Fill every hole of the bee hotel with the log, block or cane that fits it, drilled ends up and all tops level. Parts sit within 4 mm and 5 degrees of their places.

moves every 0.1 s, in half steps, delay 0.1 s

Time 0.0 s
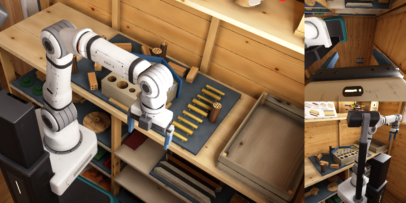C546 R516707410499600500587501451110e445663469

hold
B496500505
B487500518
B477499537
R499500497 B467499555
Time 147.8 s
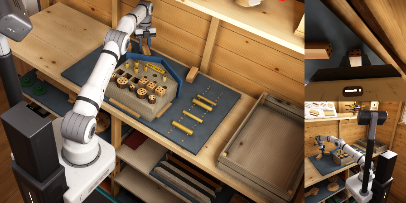C546 R516791627506597477597500525033e483723553

R499468493504506495500
R497436483507512490500
R493422472512518484500
R492430467514524480500
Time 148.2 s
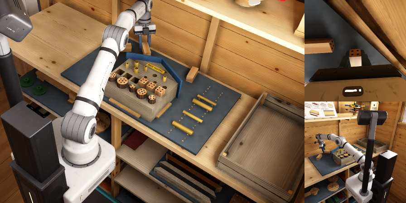C546 R515782625509598481598494518033e481716549

R492432467515526478500
R493432465514524476500
R493434465513524478500
R493434465515526478500
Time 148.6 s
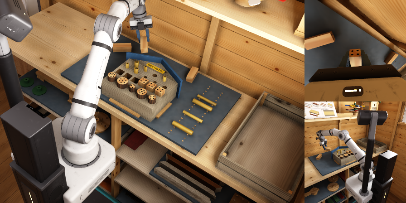C546 R514767618524597489597476498033e475696537

R494436466515526478500
R493436465515526478500
R493440463515526478500
R493446463513526478500
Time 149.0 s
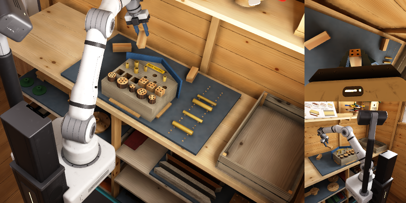C546 R513755611536593494591464479033e468683525

R493460465513524478500
R493472465513524478500
R493480463515526478500
R494484462516526477500
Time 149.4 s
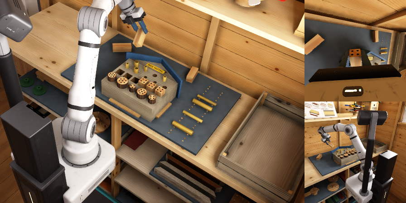C546 R511745602552585496575452455033e463676516

R492486463516526477500
R492486463515526478500
R492486463515526478500
R492488461515526478500
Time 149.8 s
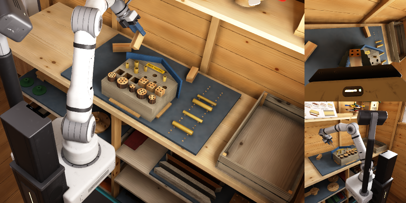C546 R509742594565576494556447436033e459672509

R492490461513526478500
R492490463513526478500
R492492463515526478500
R491492460515526478500
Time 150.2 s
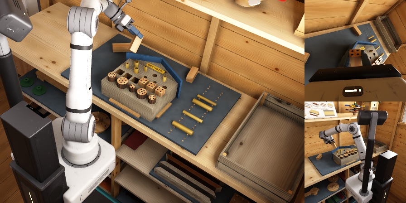C546 R508740586576564488533447422033e456670505

R491492460515526478500
R491494460515526478500
R491494460515526478500
R491494460515526478500
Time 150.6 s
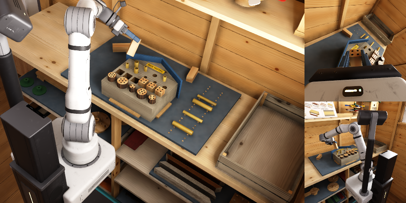C546 R506738577582553480508454412033e454669503

R488494461513526478500
R488496461514526476500
R489498459516526477500
R489498459515526478500
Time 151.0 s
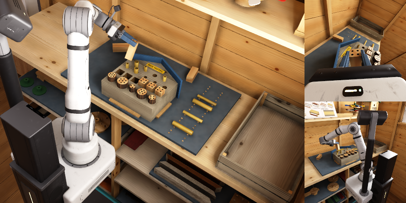C546 R503737568586541469483465408033e453669503

R489500459515526478500
R488500461515526478500
R487502458515526478500
R487506458515524478500
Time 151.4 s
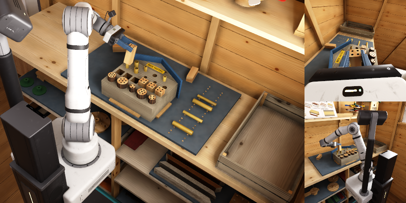C546 R501737559585531457461481410033e452669504

R489516463512522479500
R491530469511520483500
R492544476508516488500
R493548483506512492500
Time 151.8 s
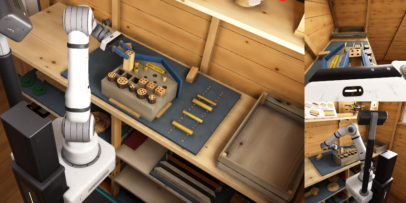C546 R499741552582524447447495415033e452671508

R497530492504506495500
R499510497
hold
hold
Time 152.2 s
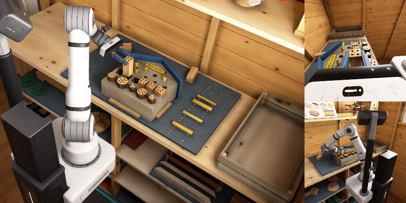C546 R498747550580522444442500418033e452673512

hold
hold
R500510500
R499520502
R499522502
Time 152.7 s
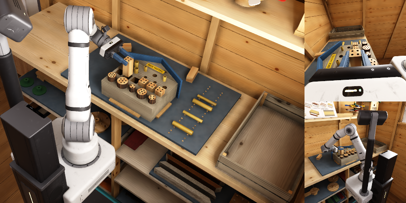C546 R498748550580523444442500418033e452673512

R500516500
R501508498
hold
hold
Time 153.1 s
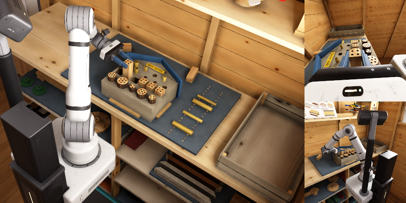C546 R498752550580522444443500418033e452674514

hold
R500520500
R500544500
R499556502
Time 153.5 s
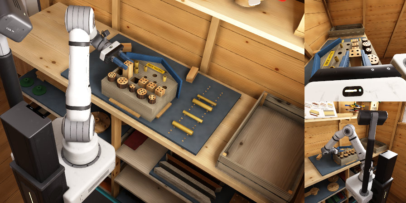C546 R498755550580523444443500418033e452675515

R500554500
R500544500
R500528500
R498514499
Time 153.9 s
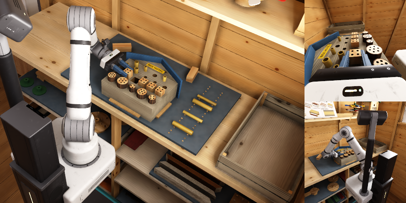C546 R498766550580522444443500418033e452680523

hold
hold
R500500500
R500500500500500500510
R500500500500500500508
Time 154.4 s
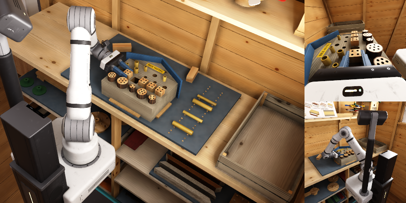C546 R498767550580522444443500418033e452680524

hold
hold
R500494500
R500466500
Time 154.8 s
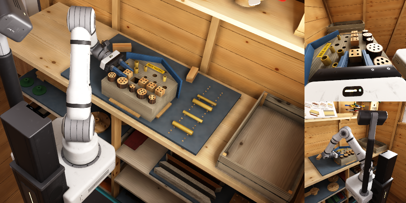C546 R498767550580522444443500418041e452681524

R504440497501500503500
R517446488506500510500
R531468482512500517489
R545484477517500524500
